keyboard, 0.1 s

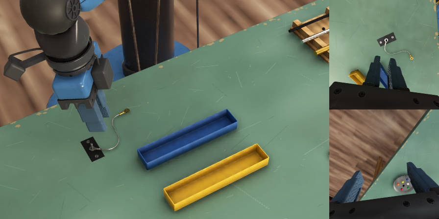R -417 575 599, 0 100 0, 96 0 -27, 94. L -121 647 557, 17 99 -2, 12 0 99, 19. Camera 733, -2 75 66, 100 2 0

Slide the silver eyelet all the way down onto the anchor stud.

L> r13 z40
